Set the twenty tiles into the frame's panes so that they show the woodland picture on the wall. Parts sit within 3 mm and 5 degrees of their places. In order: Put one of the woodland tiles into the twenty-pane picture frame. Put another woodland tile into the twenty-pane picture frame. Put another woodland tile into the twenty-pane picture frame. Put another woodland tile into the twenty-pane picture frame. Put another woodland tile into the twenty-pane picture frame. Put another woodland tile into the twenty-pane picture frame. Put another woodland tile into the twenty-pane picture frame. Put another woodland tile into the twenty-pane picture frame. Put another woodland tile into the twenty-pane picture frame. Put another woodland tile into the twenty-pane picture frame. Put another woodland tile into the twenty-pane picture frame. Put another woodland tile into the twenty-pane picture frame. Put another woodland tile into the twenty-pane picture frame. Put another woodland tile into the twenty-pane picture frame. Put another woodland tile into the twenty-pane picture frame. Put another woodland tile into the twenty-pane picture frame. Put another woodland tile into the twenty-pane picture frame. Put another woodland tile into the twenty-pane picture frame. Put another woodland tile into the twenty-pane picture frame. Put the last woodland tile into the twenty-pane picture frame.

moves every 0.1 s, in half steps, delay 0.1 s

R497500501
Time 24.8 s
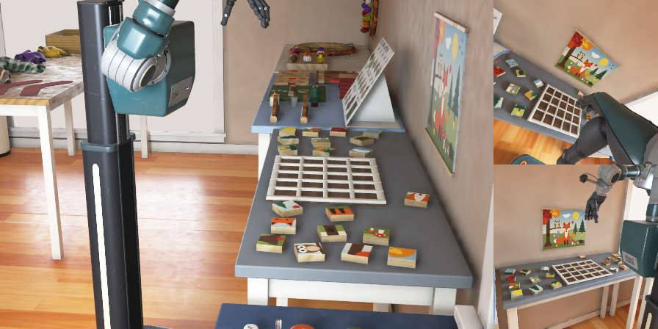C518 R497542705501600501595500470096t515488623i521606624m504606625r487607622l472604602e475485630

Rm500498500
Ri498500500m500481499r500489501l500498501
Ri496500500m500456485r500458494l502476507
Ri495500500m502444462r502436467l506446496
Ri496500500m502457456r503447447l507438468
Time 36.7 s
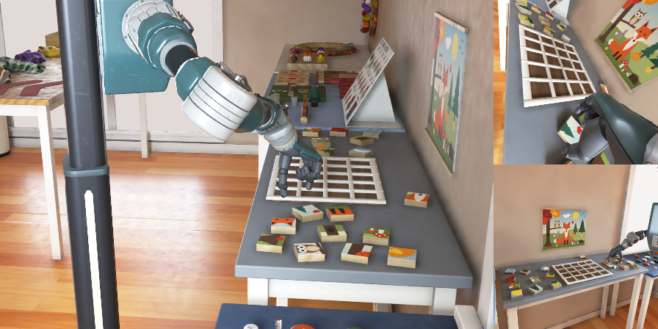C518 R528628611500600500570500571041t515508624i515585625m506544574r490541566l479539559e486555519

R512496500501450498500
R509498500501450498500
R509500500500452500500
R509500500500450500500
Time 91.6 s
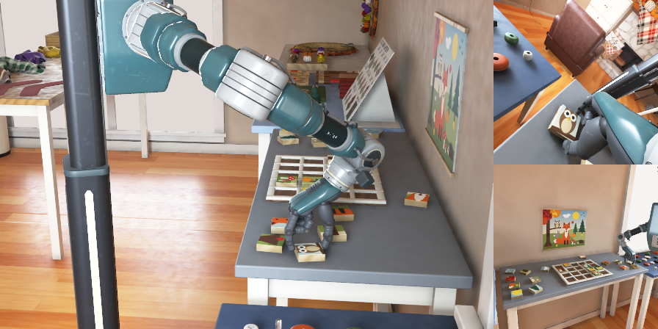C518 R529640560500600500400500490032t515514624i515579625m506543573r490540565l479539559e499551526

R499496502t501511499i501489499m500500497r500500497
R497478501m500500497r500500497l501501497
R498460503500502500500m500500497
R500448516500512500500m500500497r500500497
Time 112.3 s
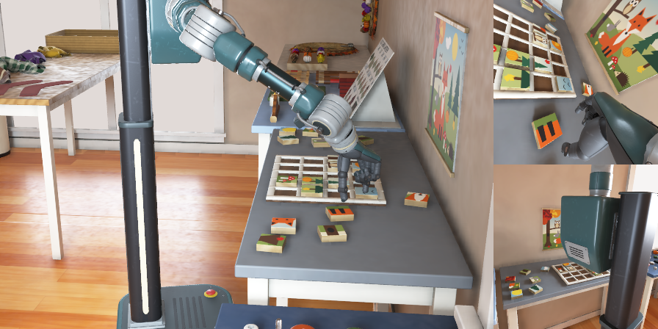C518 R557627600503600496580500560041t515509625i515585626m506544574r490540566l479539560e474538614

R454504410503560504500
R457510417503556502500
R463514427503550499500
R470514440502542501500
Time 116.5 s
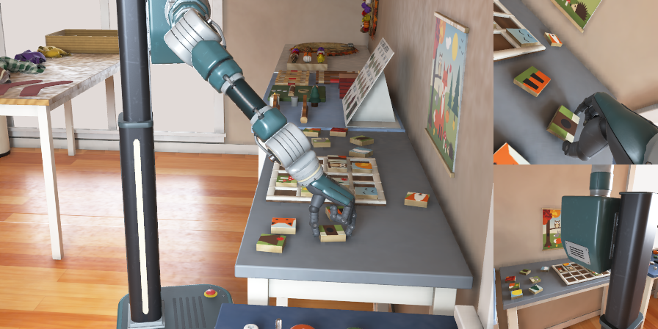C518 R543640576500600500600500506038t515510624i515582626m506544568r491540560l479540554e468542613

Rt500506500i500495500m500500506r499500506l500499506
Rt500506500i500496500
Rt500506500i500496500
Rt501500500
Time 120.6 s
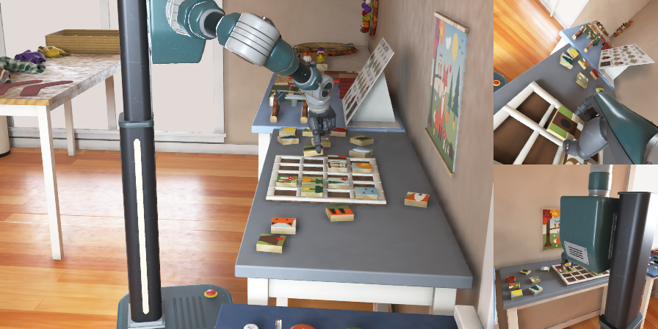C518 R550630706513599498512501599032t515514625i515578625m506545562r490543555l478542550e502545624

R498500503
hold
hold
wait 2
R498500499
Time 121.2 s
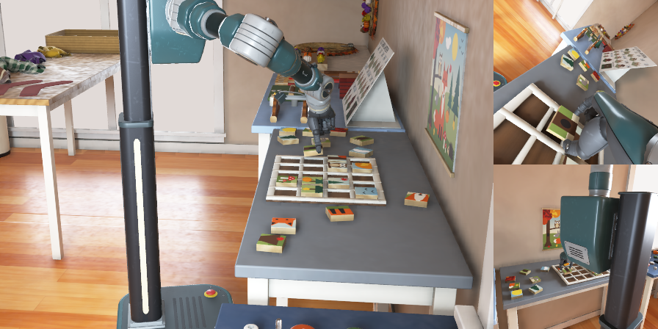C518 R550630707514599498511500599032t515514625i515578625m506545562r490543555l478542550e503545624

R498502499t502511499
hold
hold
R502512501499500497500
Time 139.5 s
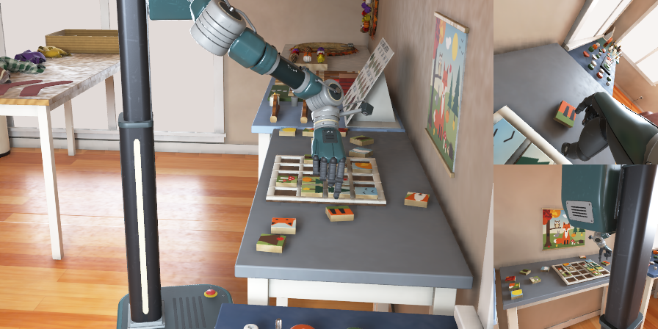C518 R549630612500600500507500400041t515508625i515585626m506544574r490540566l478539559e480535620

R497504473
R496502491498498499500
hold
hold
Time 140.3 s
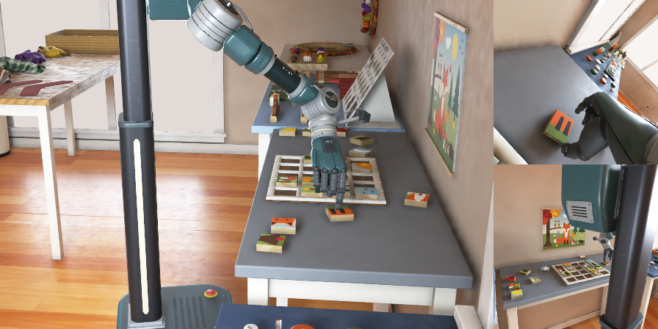C518 R549634606500600500511500401041t515508625i515585626m506544574r490540566l478539559e480537621

R496528500t500505500e507516508
R497514501t500504500i500496500
Rt500503500i500496500
Rt500503500i500496500
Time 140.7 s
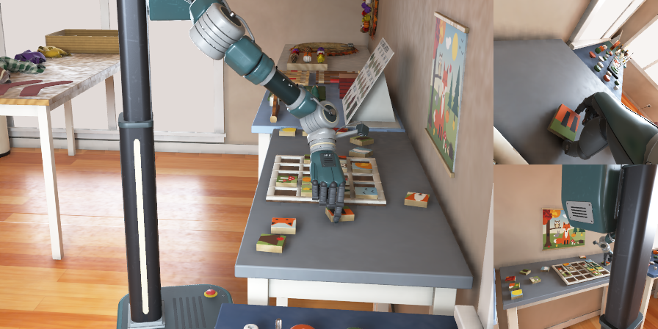C518 R549640606500600500511500401034t515513625i515581626m506544574r490540566l478539559e481540622

Rt500499500i500499500
Rt500504499i500496499m500500499r500500499
Rt501509499i501491499m500500497r500500497l501500497
R496494503t501510499i501491499
R496478503t501511499i501490499m500500497r500500497
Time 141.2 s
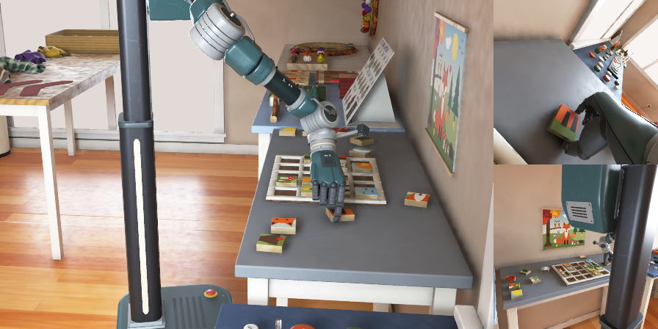C518 R549640606500600500511500401032t515514624i515579625m506544572r490540564l479539558e481539622

R498460503500498500500i501489499m500500497r500500497l501500498
R495448513500490500500m500500497l501500498
R487444532501480503500m500500497r500500497l500500498
R476454560500466504500m500500497r500500497l500500498
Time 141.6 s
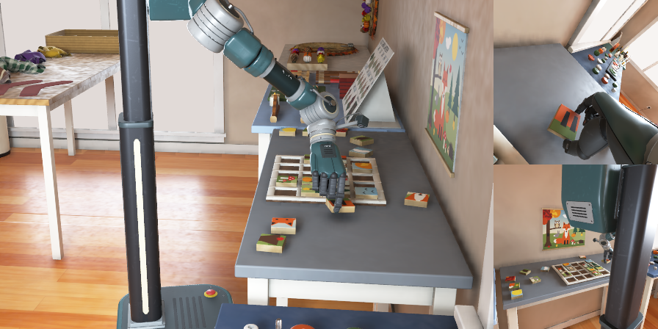C518 R548631608500600500516500401032t515515624i515579625m506544569r491540561l480539555e479531618

R467470584500450504500
R461486599497440505500m500500497r500501497l500501498
R458492607497434505500
R455496613497432505500
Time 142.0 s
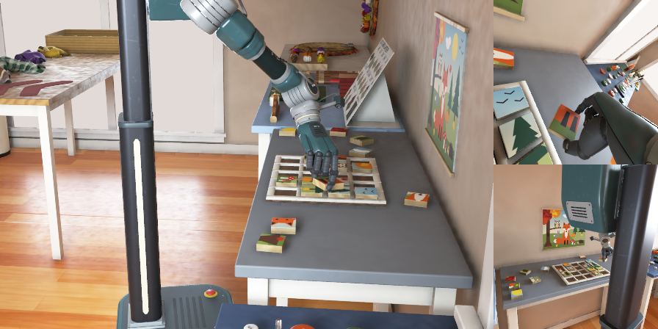C518 R541626626496600497551499414032t515514624i515579625m506544565r491540558l479540553e477523616

R455498613497432505500m500501498r499501499l500501499
R455500613495434504500
R456504611496434503500
R458510607496438503500r500501499l500501499
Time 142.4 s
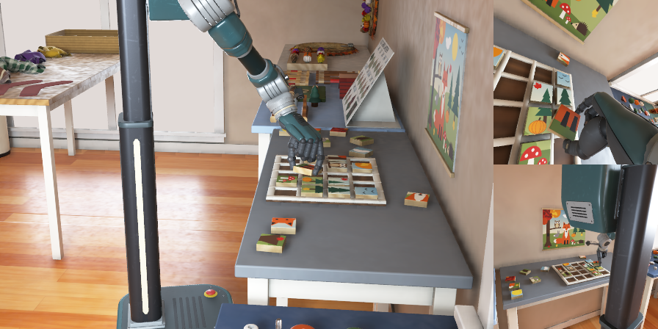C518 R533626650495600491586500449032t515514624i515579625m506545563r490541557l478541552e475526616

R462514596495442502500
R471514576496454500500
R479512555498468499500
R486506529500484500500
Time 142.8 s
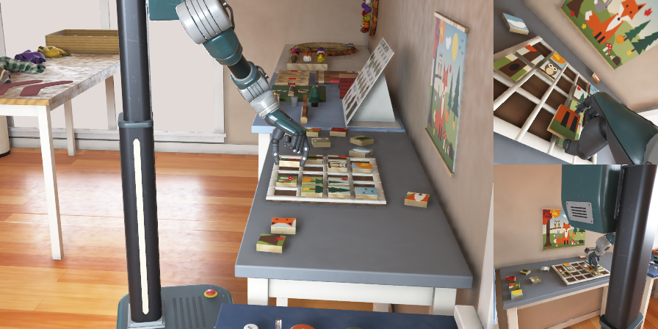C518 R526629668499599486599499485032t515514624i515579625m506545563r490542556l478542551e474533618

R494502510
R499500502
R499500502500500500500
hold
R499498502
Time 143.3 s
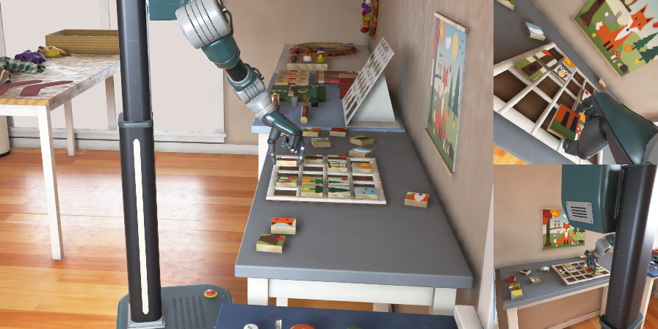C518 R525630670499599486599500490032t515514624i515579625m506545563r490542556l478542551e474534618

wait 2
R503514504496504500500
R505526507492508502500
R503528506493506501500
R502522505e506518510
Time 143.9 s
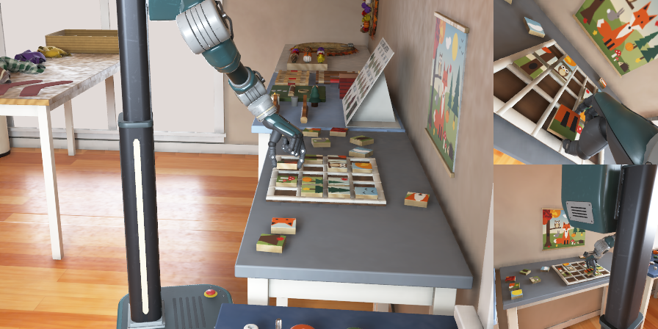C518 R526634671498598482599500486032t515514624i515579625m506545563r490542556l478542551e474540620

R497514505
R499506506t500508499i500492499r500501500
R499502506t500503500i500497500
R499500506t500499500i500501500r500499500
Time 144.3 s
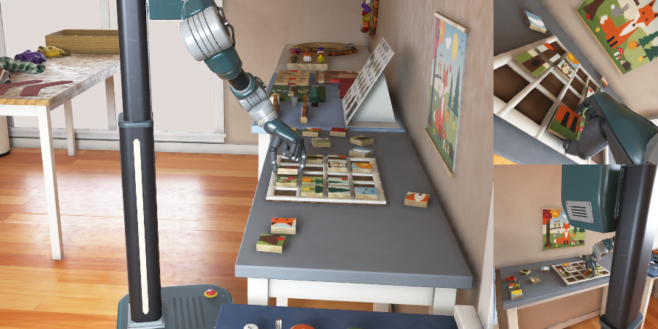C518 R527636671498598482599500486032t515514624i515579625m506545563r490543556l478542551e475541621

Rt500499500i500501500r500499500
Rt500498500i500502500
Rt500498500i500502500
Rt500498500
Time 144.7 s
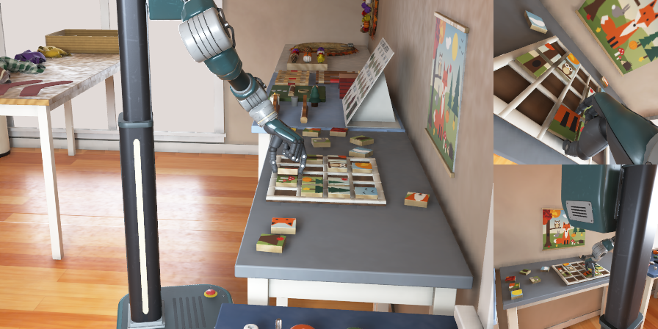C518 R527636672498598482599500486036t515512624i515581626m506545563r490542556l478542551e475542622

Rm500499503r500499502l500499501
Ri500501500m500500506r500499504l501497503
Rm500500506l500499504
Rm500500506r500499506l500499503
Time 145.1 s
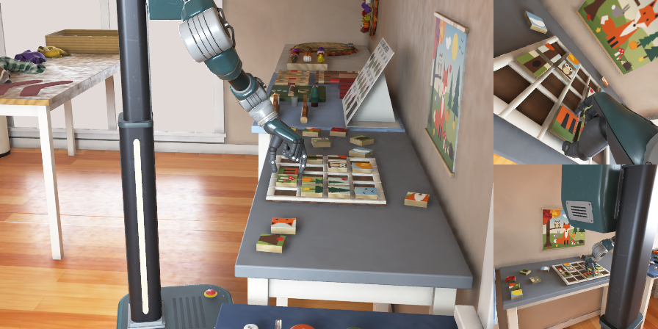C518 R527636672498598482599500486037t515511624i515583626m506544568r490541559l479540554e475542622

R498498503m500499505l500501504
R498486503m500499505r500500504l501499504
R498472503r500501503l501499504
R500466516r500500502
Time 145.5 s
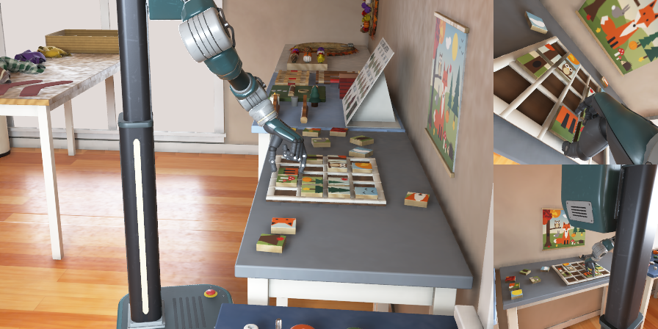C518 R526634672498598482599500486037t515511624i515583626m506543573r490540564l479540558e475540621

R501466535502500501500t500497500i500503500
R503474568
R504482596504502500500t500498500
R504490617505502498500
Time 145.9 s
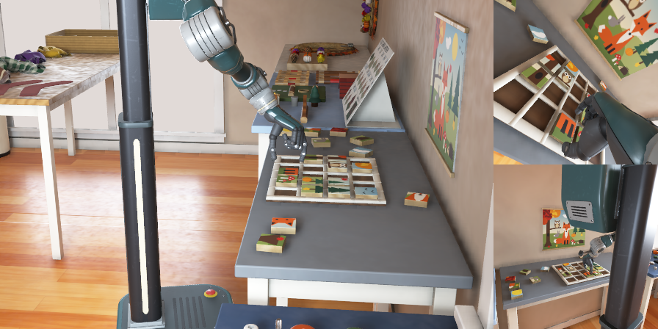C518 R527628682497599484599500486040t515508624i515585626m506543574r491540566l479539559e477548625

R504494624505500498500e519592568
R505498626505500498500e524590580
R505498626505500498500e525586590
R502498627505500498500e523578598
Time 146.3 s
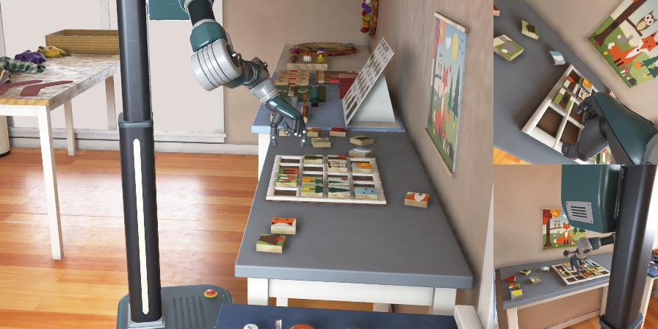C518 R529627708498599488599500485041t515508624i515585626m506543574r491540566l479539559e482568642

R502498627505500498500e523568602
R503498625505500498500e521558606
R503498625507500499500e519548609
R503498625e518538611
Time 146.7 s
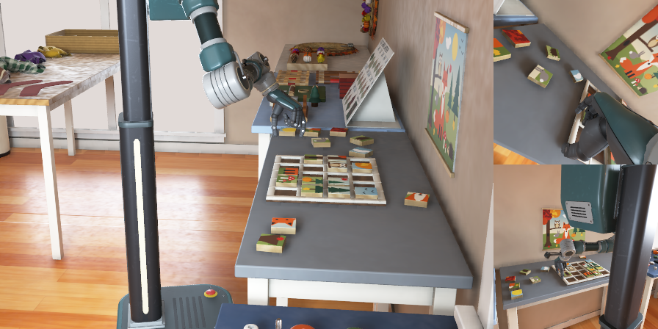C518 R531627735499600492599500485041t515508624i515585626m506543574r491540566l479539559e487581665

R503498625505500498500e517530613
R503498625505500498500e514522613
R501502625507500499500e511514612
R503508618507502499500e508506605
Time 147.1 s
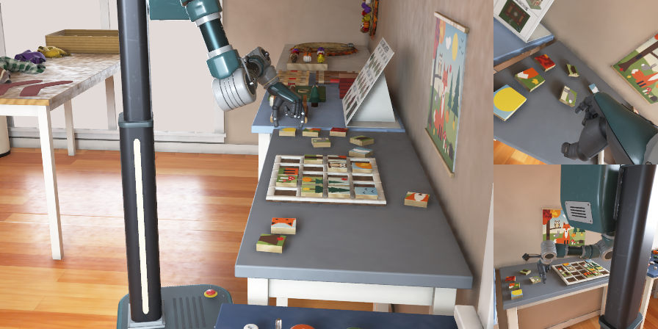C518 R533628765499600496599500485041t515508624i515585626m506543574r491540566l479539559e490586690

R502514607505502498500e505500594
R502516583505500498500e502496574
R499514559
R499508531
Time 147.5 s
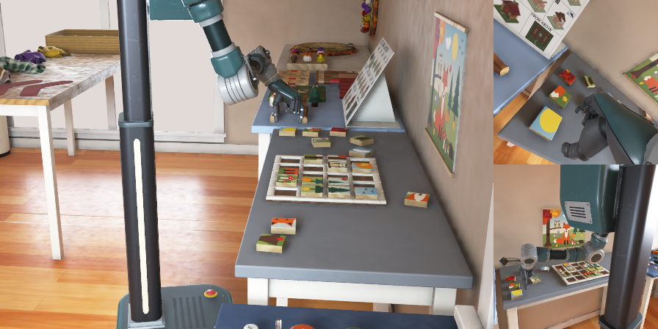C518 R534631782499600499599500484041t515508624i515585626m506543574r491540566l479539559e491585707

R499502511
hold
hold
hold
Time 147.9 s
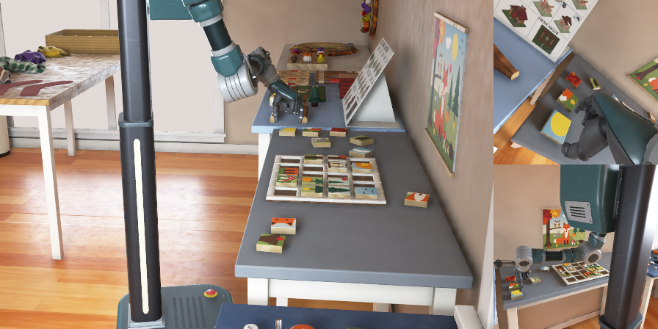C518 R534631785500600500599500484041t515508624i515585626m506543574r491540566l479539559e491585708

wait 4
R498500499
hold
hold
hold
R497526505
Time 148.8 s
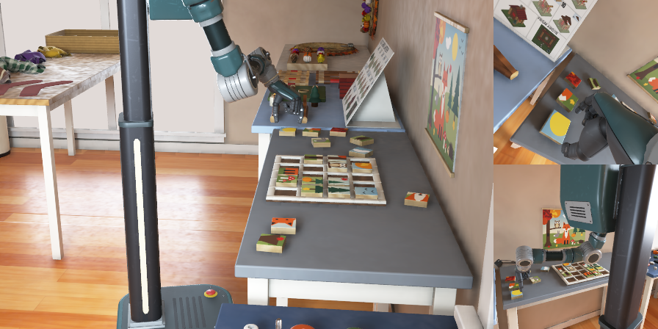C518 R534631785500600500599500484041t515508624i515585626m506543574r491540566l479539559e491585708

R496550507t500503500i500498500
R494548506t500505500i500495500
R496530503
R497514501t500504500i500495500
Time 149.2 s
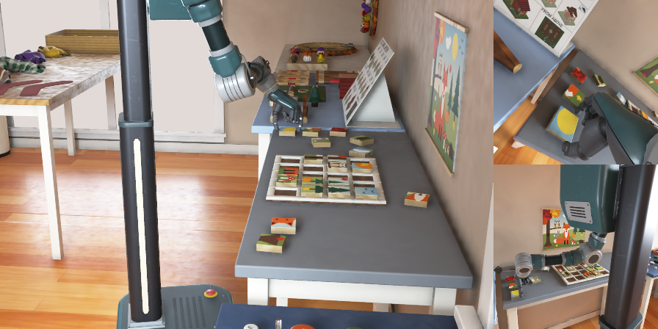C518 R534640786500600500599500484035t515512624i515582626m506543574r491540566l479539559e489586709

R498506499t500503500i500495500
Rt500503500i500495500
Rt500502500i500497500
Rt501506499i501493499m500500498r500501498l500500498
Rt501509499i501491499m500500497r500500497
R497496501l501500497
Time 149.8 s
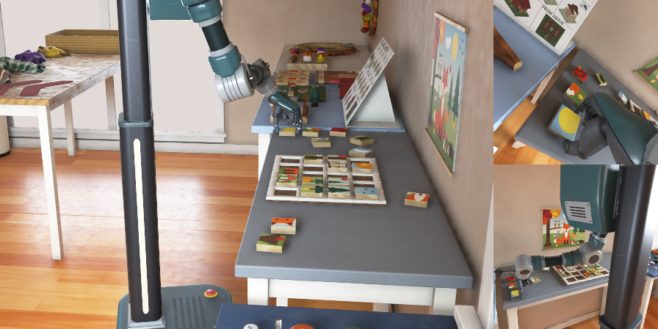C518 R534641786500600500599500484032t515514624i515578625m506543572r491540563l479539558e489586709

R497480501t500511499i501490499m500500497r500500497
R499460497501502498500m500500497r500500497l501501497e512496495
R504446484501506498500t500511499m500500497
R511442465498512499500m500500497r499500497l500500498
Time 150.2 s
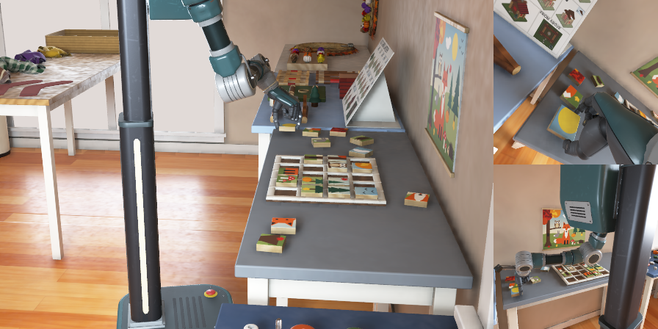C518 R534634784500600500598500482032t515514624i515578625m506544569r491540561l479540555e490585707

R522454432497522501500m500500497l500500498
R529470404496532503500m500500497r500501497l500500498
R534486382496540503500e500502438
R536494374495542502500t501511499m500500497r500501498l500501498e500500434
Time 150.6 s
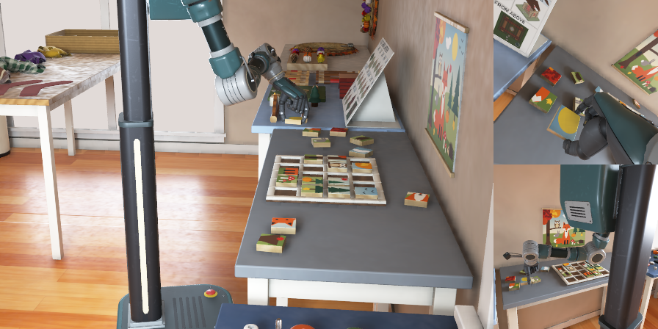C518 R539626765499600499592501461032t515514624i516578625m506544566r490541558l479540553e490586697

R540498371495544502500e498498435
R540500371496544503500e493498439
R538502370496544503500i500489499m500501499r499502499l500501499e494494442
R537500372495544502500e495492444
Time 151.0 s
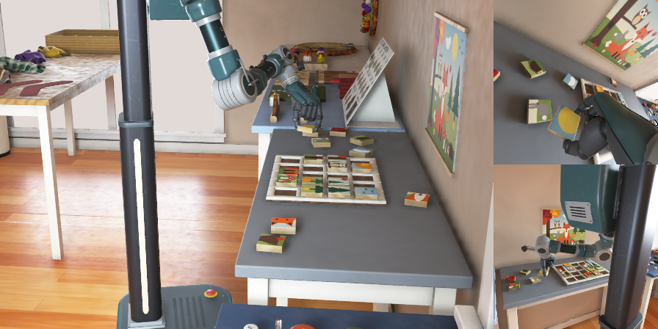C518 R547626737497600497575501434032t515514624i515578625m506544563r490541556l478541551e489585683

R537500372494544503500e497490448
R540502371495542504500e500488452
R540502371496542503500e500486454
R537500372496544503500e503486458
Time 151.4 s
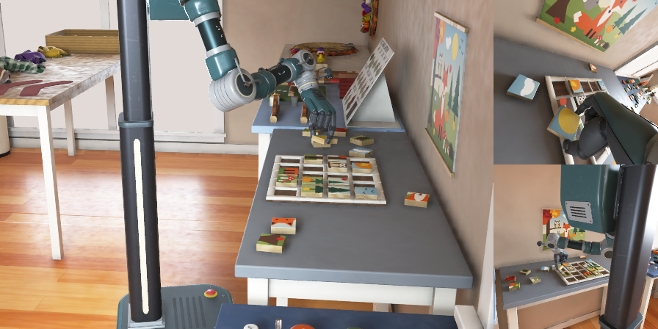C518 R555626709493600496551500414032t515514624i514578626m506545563r490543556l478542551e488583673

R537500372498544503500e509484464
R538500370498544503500e514482467
R538500370497542505500e518480471
R539502373497542505500e524480477
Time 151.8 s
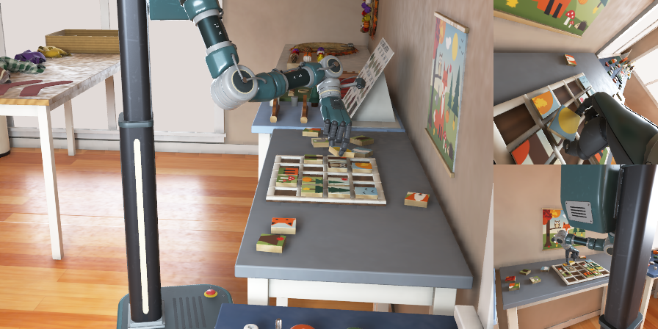C518 R563626681489599498521501402032t515514624i514578626m506545563r490543556l478542551e490579665

R538508379498540503500e529478482
R531514391499538502500e530478487
R524514415499530502500
R516512443497520501500
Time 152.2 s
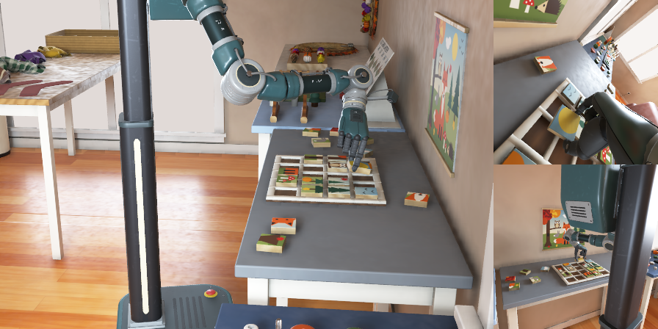C518 R570629657486599502493501400032t515514624i514578626m506545563r490543556l478542551e496575663

R508506470497510501500
R501500489
hold
hold
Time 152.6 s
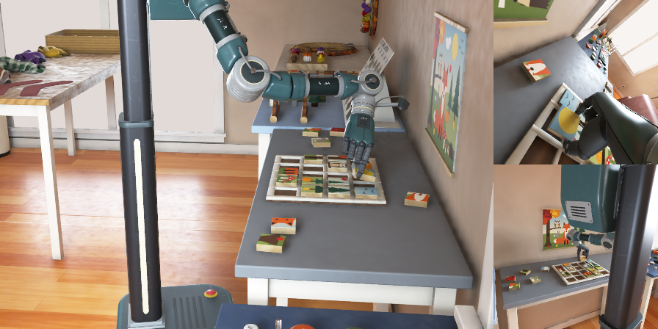C518 R571630653486599502489500401032t515514624i514578626m506545563r490543556l478542551e498574663

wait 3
R498498503
hold
hold
R496498503
hold
R497500501
R498510499501500503500
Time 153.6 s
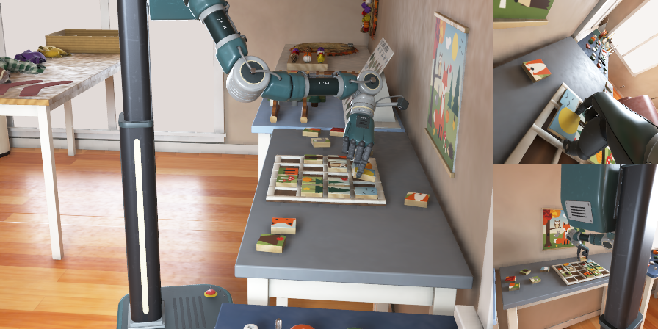C518 R571630653486599502489500401032t515514624i514578626m506545563r490543556l478542551e498574663

R497520498502500505500t500511499i502489499
R497524498
R499520502
R501512503
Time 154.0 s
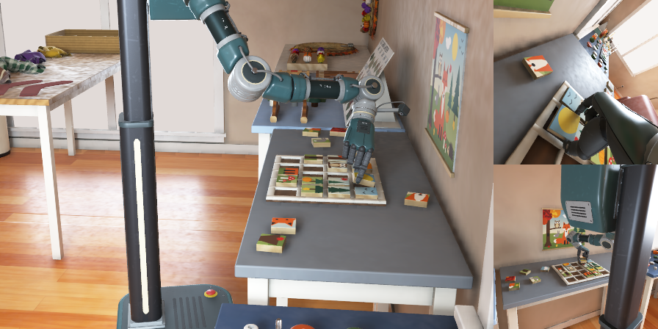C518 R570634653483599502489501401032t515514624i516578626m506545563r490543556l478542551e499574664

R502504501t500508499i500492499
R504500500t500503500i500497500
Rt500499500i500501500
R501500503t500498500
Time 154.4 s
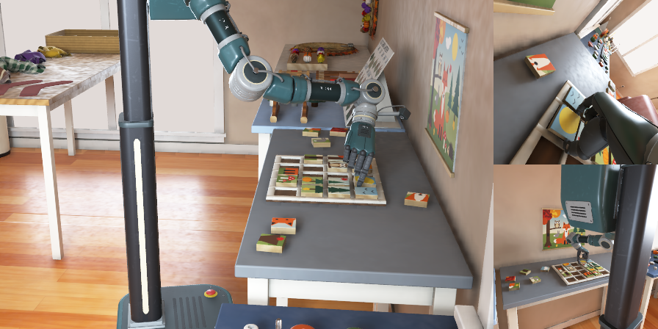C518 R572636652483599502489501401033t515514624i515579626m506545563r490543556l478542551e500574665

Rt500498500i500502500
R498498503t500497500i500502500
Ri500503500
hold
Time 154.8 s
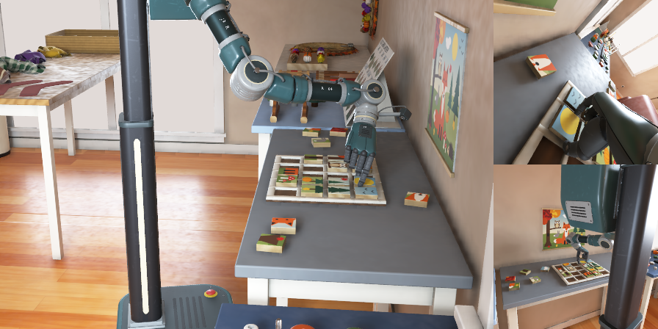C518 R572636653483599502489501401037t514511624i515582626m506545563r490543556l478542551e500574665

hold
Rm500499502r500499502l500499501
hold
Rt501503500i500498500m500499511r500498510l501498509
R497492501t501505500i500497500r500498508l501498508
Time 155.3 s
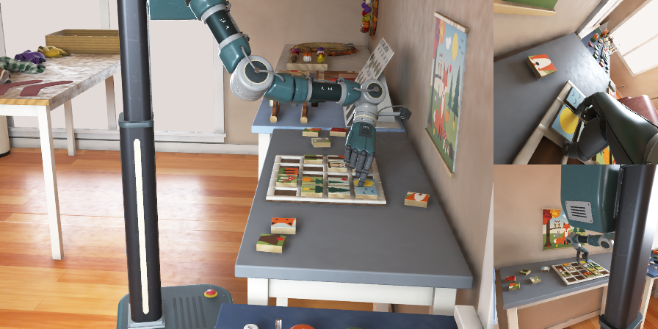C518 R572636653483599502489501401038t515510624i515583626m506544565r490542558l478541552e500574665

R497486501t501509499i501492499m500500505r500499504l501499504
R497476501t500511499i500490499m500500497r500500497l501501498
R497472498t500498500i500501500m500500501r500500501l500500501
R488470489l500500502
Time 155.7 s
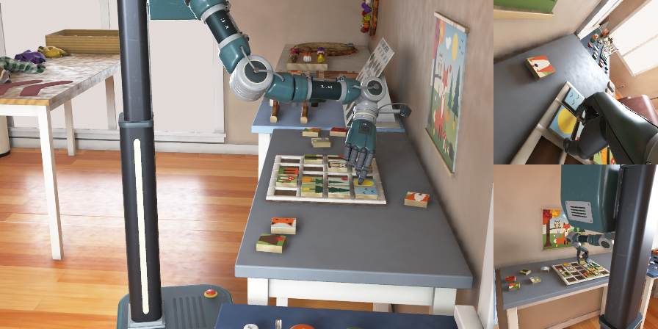C518 R572632653484599502489501401024t515519624i516574625m506543570r490540562l479539556e500574664

R474474476498500499500t500495501i500505501r500500502l500500502
R454480451499500497500t500493500i500507500r500500502l500500501
R434488429498500495500r500500501
R422494415499500493500e415488423
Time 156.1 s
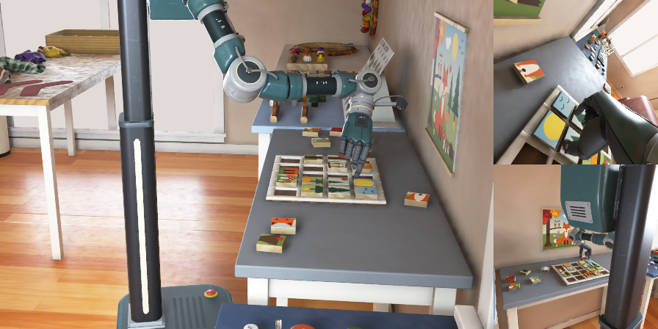C518 R565628645485599502489500401035t515512624i515582626m506543574r490540566l478539559e490574655

R415496411499500493500
R414498408499500493500t500499500
R414498408499500493500
R414498408499500493500
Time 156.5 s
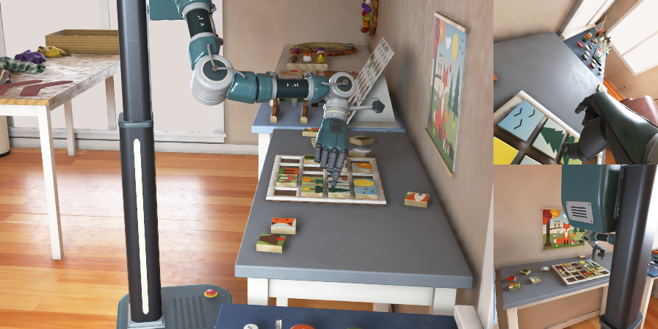C518 R547627626490600501490500401040t515508624i515585625m506543574r490540566l478539559e469568640

R412498407499500493500
R412500407499500493500e412452457
R412502407498500495500e417452468
R418510413498500495500e426462481
